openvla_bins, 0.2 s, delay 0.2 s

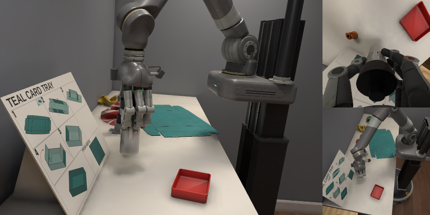R -90 37 847, -7 97 25, 48 25 -84, 51, tips 0 -37 175, 30 21 178, 0 37 178, -30 22 177. Camera 405, 8 -97 -24

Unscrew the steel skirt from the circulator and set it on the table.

129 129 127 128 128 128 61 128 128 128 128 128 128 128 128 128 128 128 128
